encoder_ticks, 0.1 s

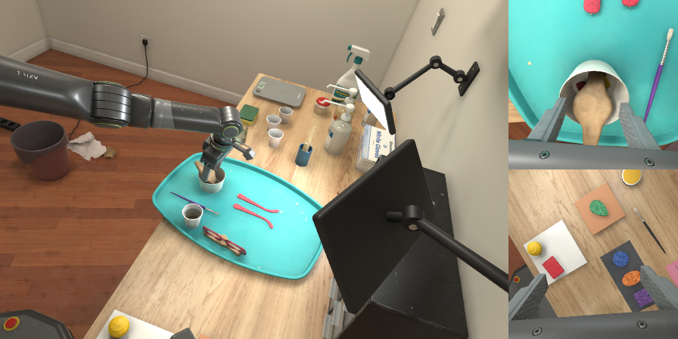R joints 52 -16 71 9 -113 144, 598 44 258, 3 26 -96, 90 -43 -9, 110. L joints 30 48 34 36 -87 -41, 447 652 69, -19 3 -98, -17 -98 0, 62. Torso joints 793. Camera 697 -33 814, -12 70 -70, 94 30 14
2637,1869,2856,2153,765,3682,110,2388,2593,2437,2455,1058,1579,62,793

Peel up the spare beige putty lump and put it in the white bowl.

2637,1869,2858,2153,764,3682,110,2374,2607,2487,2470,1022,1596,71,793
